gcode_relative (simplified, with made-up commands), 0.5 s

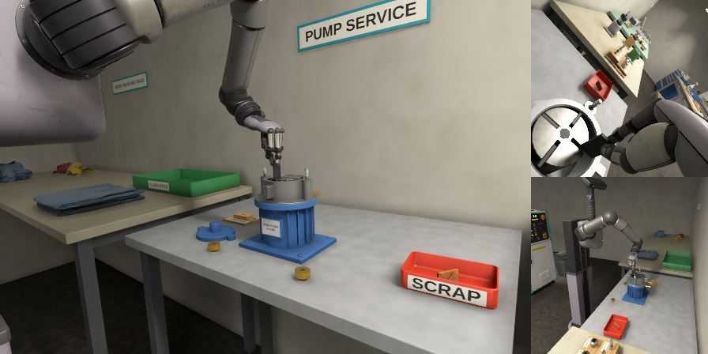R 453 -143 216, 0 -13 -99, -8 -99 13, 0, tips 13 31 104, 14 44 106, 6 37 56, -8 36 49. Base. Camera -114 -596 292, 75 64 -15, 64 -76 -5

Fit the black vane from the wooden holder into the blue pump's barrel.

G91 G1 X0.5 Y0.3 Z-4.6
